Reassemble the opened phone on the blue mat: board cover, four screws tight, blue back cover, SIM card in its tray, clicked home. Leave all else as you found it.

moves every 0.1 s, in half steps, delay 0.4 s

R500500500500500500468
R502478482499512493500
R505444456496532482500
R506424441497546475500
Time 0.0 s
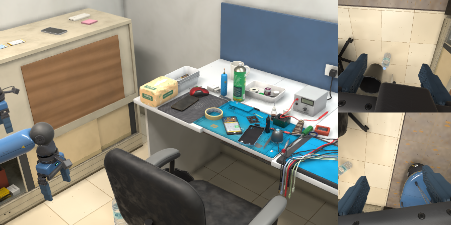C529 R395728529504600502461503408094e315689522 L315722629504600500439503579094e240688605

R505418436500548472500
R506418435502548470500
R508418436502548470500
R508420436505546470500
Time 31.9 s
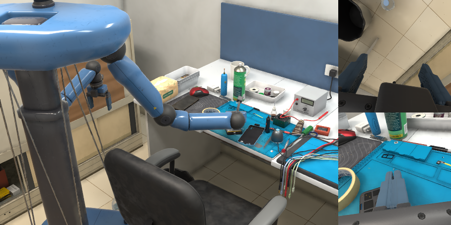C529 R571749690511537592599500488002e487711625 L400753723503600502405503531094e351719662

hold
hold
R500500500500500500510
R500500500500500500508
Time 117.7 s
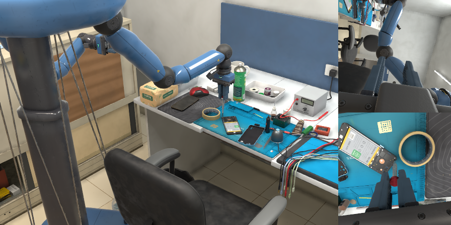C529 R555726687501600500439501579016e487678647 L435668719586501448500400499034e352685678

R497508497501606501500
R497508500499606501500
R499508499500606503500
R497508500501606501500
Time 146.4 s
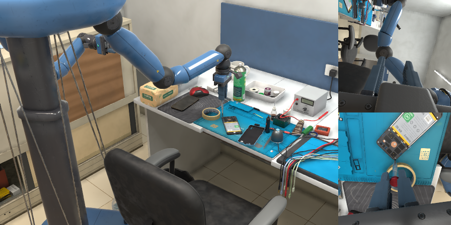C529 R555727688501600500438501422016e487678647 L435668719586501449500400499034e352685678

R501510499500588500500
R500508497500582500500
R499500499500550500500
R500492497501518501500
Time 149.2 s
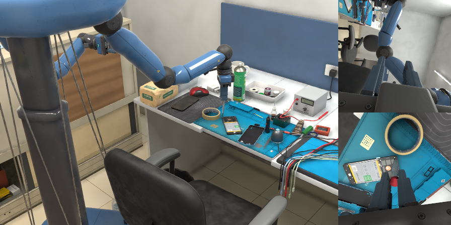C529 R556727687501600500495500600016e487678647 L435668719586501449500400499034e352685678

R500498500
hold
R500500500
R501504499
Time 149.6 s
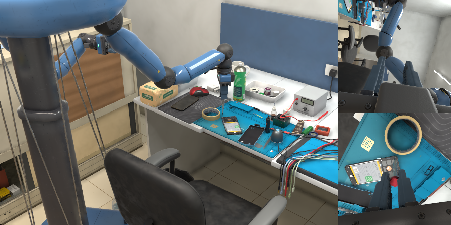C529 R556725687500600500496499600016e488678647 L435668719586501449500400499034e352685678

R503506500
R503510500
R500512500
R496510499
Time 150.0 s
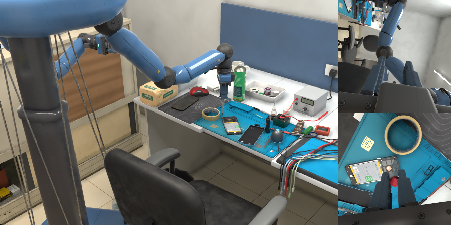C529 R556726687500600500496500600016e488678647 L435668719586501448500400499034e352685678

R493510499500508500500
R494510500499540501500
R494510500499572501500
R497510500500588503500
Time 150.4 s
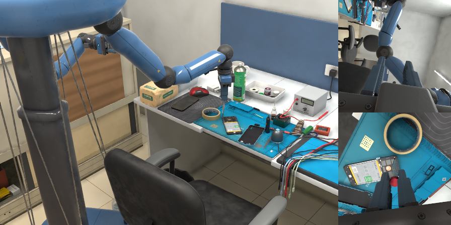C529 R556727687501600501496499600016e488678647 L435668719586501448500400499034e352685678

R497508500500586503500
R497500500500556503500
R497490500
hold
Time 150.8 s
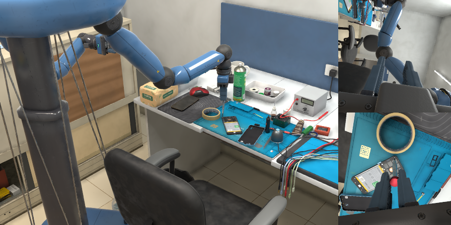C529 R556727687501600500540500592016e487678647 L435668719586501448500400499034e352685678

R500494500
hold
hold
hold
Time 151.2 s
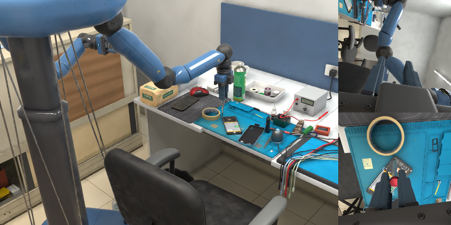C529 R556726687500600500561500579016e487678647 L435668719586501449500400499034e352685678

hold
R501502499
R503506497
R503506497
R501506499
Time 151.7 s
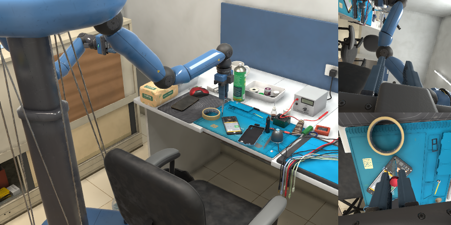C529 R555725687500600500561500579016e487678647 L435668719586501449500400499034e352685678

R500506500
R500508500
hold
hold
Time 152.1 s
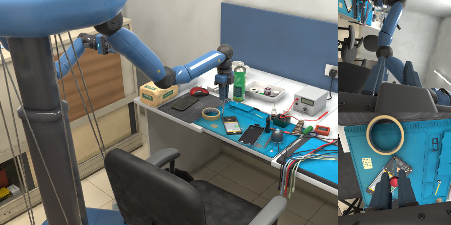C529 R556727687500600500561500579016e488678647 L435668719586501449500400499034e352685678

hold
hold
hold
R500510500
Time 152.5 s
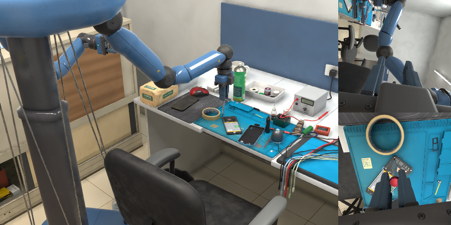C529 R556727687500600500561500579016e488677647 L435668719586501448500400499034e352685678

R500510500500506500500
R499512499500540500500
R496512499500574500500
R496512499500588500500
R494512500500592500500
R496512499501594501500
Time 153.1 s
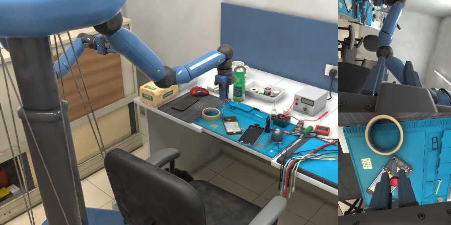C529 R556727687500600500571500571016e488677647 L435668719586501448500400499034e352685678

R496512499501586501500
R494512500500554500500
R497512500500520500500
hold
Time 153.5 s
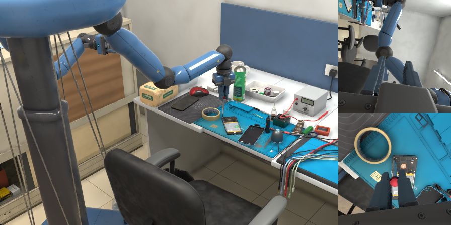C529 R555727686500600500599500511016e487678646 L435668719586501448500400499034e352685678

R500510500500502503500
hold
hold
hold
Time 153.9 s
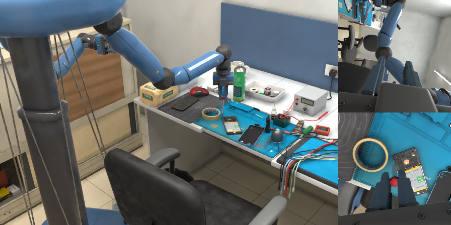C529 R555727686501600500599499487016e487678646 L435668719586501448500400499034e352685678

R497506500
R497500500
R500494500
R500490500500492500500
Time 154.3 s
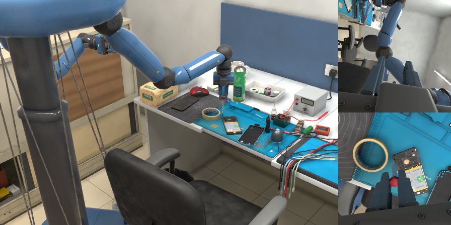C529 R555727686500600500599500486016e487678646 L435668719586501449500400499034e352685678

R500490500500456500500
R500496500500418500500
R501498501500402500500
R504500501500400500500
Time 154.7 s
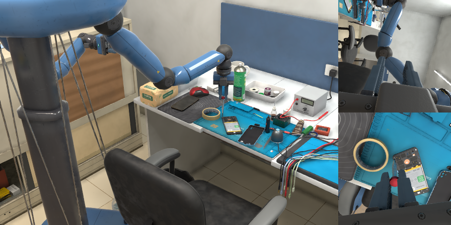C529 R555726686500600500599500489016e487678646 L435668719586501449500400499034e352685678

R503500503500398500500
R501500501500398500500
R500498503500398500500
R500498503500398500500
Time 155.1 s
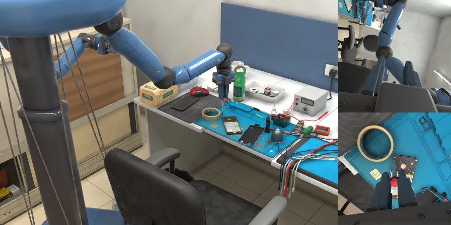C529 R556725687500600500584500554016e487678647 L435668719586501449500400499034e352685678

R500500503500398500500
R500500503500398500500
R500500503500398500500
R497500503500398500500
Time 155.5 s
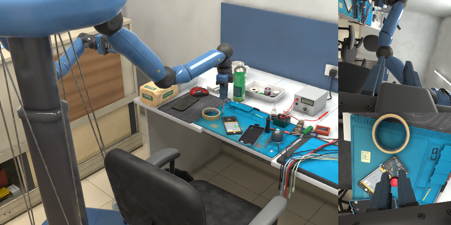C529 R556725687500600500522500598016e488677647 L435668719586501448500400499034e352685678

R497498503500398500500
R497498500500398500500
R497498500500398500500
R497500500500398500500
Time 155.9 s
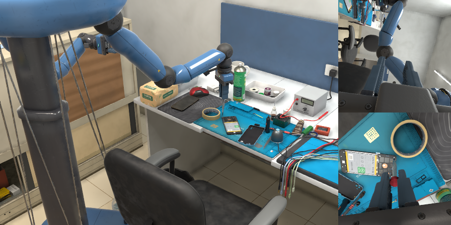C529 R556726688500600500447500585016e488677647 L435668719586501448500400499034e352685678

R497500500500396500500
R497500500500398500500
R496500499500398500500
R496498499500398500500
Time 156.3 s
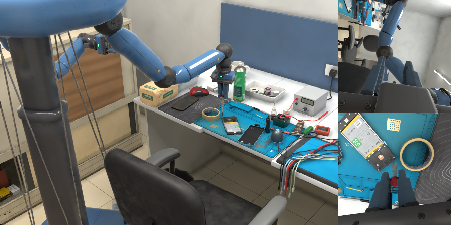C529 R555725688500600500403500523016e487677647 L435668719586501449500400499034e352685678

R497498497500398500500
R497500497500398500500
R499500496500398500500
R499500496501398499500
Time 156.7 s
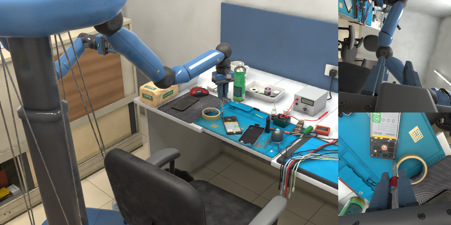C529 R555725688500600500414500448016e487678647 L435668719586501448500400499034e352685678

R499500496501398499500
R500500497500404500500
R500498497500440500500
R500498500500480500500
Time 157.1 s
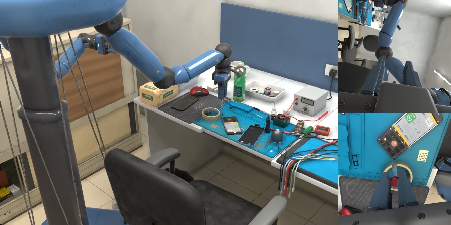C529 R554725687500600500476500403016e486678647 L435668719586501449500400499034e352685678

R500500500
hold
hold
R499502499
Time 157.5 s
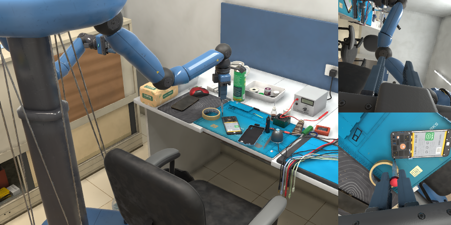C529 R554725687500600500521500402016e486679646 L435668719586501448500400499034e352685678

R499508499
R500512500
R500512500500506500500
R500510500500542500500
R500510503500582500500
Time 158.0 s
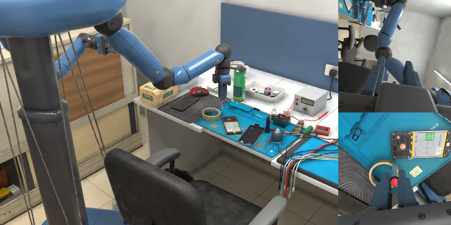C529 R554726687500600500521500402016e486679646 L435668719586501448500400499034e352685678

R500510503500602500500
R501508504499598501500
R501500501499562501500
R500490500
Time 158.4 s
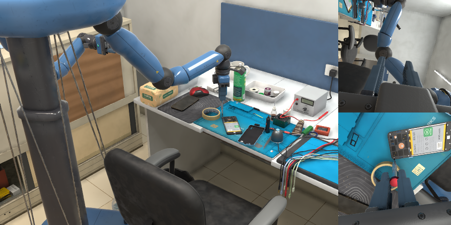C529 R554727687500600501490501401016e486678647 L435668719586501449500400499034e352685678

hold
R500492500
hold
hold
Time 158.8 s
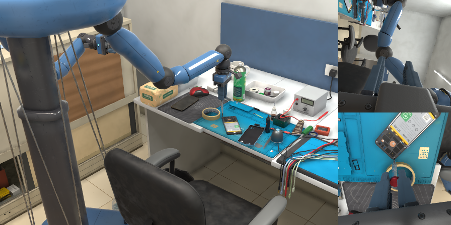C529 R554726688500600500446500416016e486678647 L435668719586501449500400499034e352685678

R500500500
hold
R500500497500496500500
R500494489500478500500
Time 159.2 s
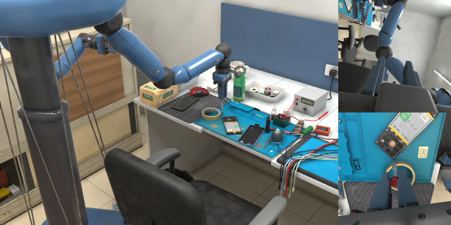C529 R554725688500600500446500416016e487678647 L435668719586501448500400499034e352685678

R500490477500456500500
R500492466500434500500
R502498459500422500500
R503504463500430500500
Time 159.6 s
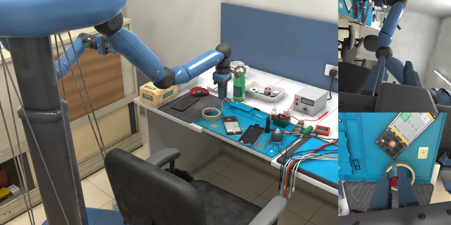C529 R555725687500600500452500412016e487678647 L435668719586501448500400499034e352685678

R500506472500446500500
R502504484500470500500
R501500496500490500500
hold
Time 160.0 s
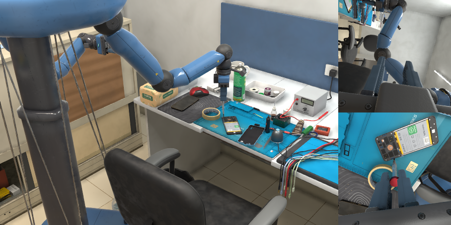C529 R555725679500600500503500400016e485680643 L435668719586501448500400499034e352685678

hold
R499504501
R499508501
R499510499
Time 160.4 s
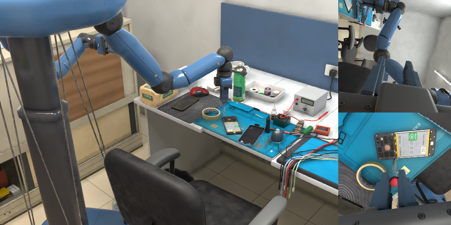C529 R555725677500600500516500401016e485681642 L435668719586501449500400499034e352685678

R500510500500506500500
R500508500500544500500
R500508503500584500500
R500508503500602500500
R500508503500606500500
